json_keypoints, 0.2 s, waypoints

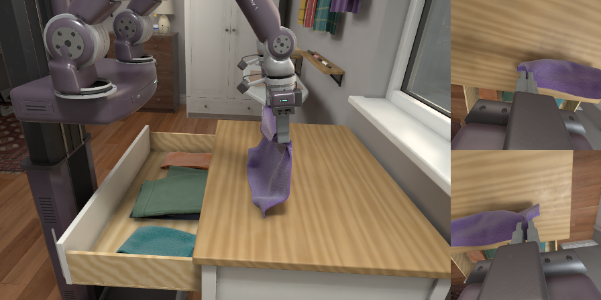R 522 -153 381, 15 1 -99, -1 -100 -2, 11. L 520 157 378, 14 -1 -99, 0 -100 1, 3. Base. Camera 398 -873 680, -2 90 -43, 100 4 3
{"right": {"points": [503.4, -154.9, 499.3, 521.8, -137.6, 381.0, 521.6, -168.7, 380.5]}, "left": {"points": [502.9, 158.0, 496.7, 520.2, 145.4, 378.0, 520.3, 168.7, 377.8]}, "base": [0.0, 0.0, 0.000]}

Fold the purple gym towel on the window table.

{"right": {"points": [518.8, -155.6, 485.3, 539.5, -140.8, 367.3, 539.3, -166.4, 366.8]}, "left": {"points": [518.7, 158.0, 483.0, 538.2, 147.2, 364.7, 538.3, 167.2, 364.6]}, "base": [0.0, -0.1, 0.000]}
